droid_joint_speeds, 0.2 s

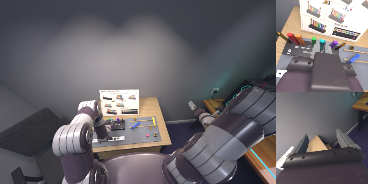R joints 59 5 27 133 -48 -55 -141, 374 -451 407, 87 -28 -41, -44 -80 -40, 94. L joints 4 38 59 97 -4 -71 -1, 469 204 154, 84 0 -55, 0 -100 0, 17. Torso joints 901. Base. Camera 25 -8 930, 72 -6 -70, -9 -100 0

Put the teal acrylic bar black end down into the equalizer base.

[-0.01, 0.00, 0.00, 0.00, 0.01, 0.00, 0.00, 0.00, -0.01, 0.04, -0.02, -0.05, 0.01, 0.03, 0.01, 1.00, 0.000, 0.000, 0.000, 0.00]
